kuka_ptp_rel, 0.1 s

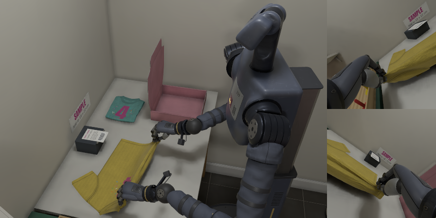R joints -22 17 -25 116 -53 -55 71, 414 -216 98, 42 -16 -89, 83 -32 45, 0, tips 13 41 124, 22 49 125, 3 52 127, -13 47 122, -28 49 109. L joints 13 33 -45 97 -11 -27 48, 546 117 98, 42 -17 -89, -83 32 -45, 0, tips 16 -37 125, 21 -51 126, 8 -50 125, -13 -47 122, -27 -49 109. Torso joints 812. Base. Camera 417 977 1264, -3 -77 -63, -100 3 0

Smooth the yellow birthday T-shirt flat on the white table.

R: PTP_REL {A1 -0.87, A2 -0.15, A3 -0.84, A4 -1.43, A5 -3.82, A6 0.59, A7 3.42}
L: PTP_REL {A1 -2.50, A2 -0.70, A3 1.91, A4 -0.53, A5 -2.67, A6 2.48, A7 0.74}
L: GRIP(0.2)
